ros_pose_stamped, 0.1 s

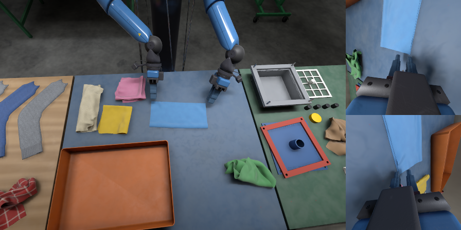R 360 -48 41, 68 0 -73, 73 -1 68, 20. L 371 233 41, 53 -27 -80, -84 0 -55, 20. Base. Camera 738 10 704, -39 5 -92, 0 100 6
right_pose: {position: {x: 0.3600, y: -0.0478, z: 0.0409}, orientation: {x: 0.661, y: 0.654, z: 0.260, w: 0.260}}
right_gripper: {position: 0.0199}
left_pose: {position: {x: 0.3712, y: 0.2330, z: 0.0410}, orientation: {x: -0.642, y: 0.700, z: -0.294, w: 0.107}}
left_gripper: {position: 0.0199}
base: {forward: 0.0000, left: 0.0000, turn_left: 0.000}

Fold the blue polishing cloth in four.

right_pose: {position: {x: 0.3600, y: -0.0478, z: 0.0408}, orientation: {x: 0.660, y: 0.654, z: 0.260, w: 0.261}}
left_pose: {position: {x: 0.3722, y: 0.2326, z: 0.0423}, orientation: {x: -0.648, y: 0.697, z: -0.289, w: 0.104}}
